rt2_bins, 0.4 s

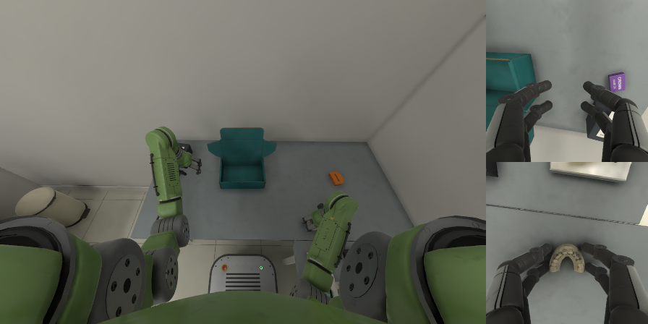R 295 -331 15, 0 0 -100, -14 99 0, 45, tips 18 -31 146, 18 30 147, -18 37 147, -18 -38 147. L 520 249 136, 14 -13 -98, 0 99 -14, 48, tips 18 32 147, 18 -32 146, -18 -32 146, -18 32 146. Base. Head 0 55. Camera 104 0 798, 57 0 -82, 0 -100 0

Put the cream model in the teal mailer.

0 128 128 128 128 128 128 230 128 138 126 128 113 124 128 113 124 128 143 124 128 128 128 128 128 128 158 128 128 128 128 128 128 128 128 128 128 128 128 128 128 128 128 128
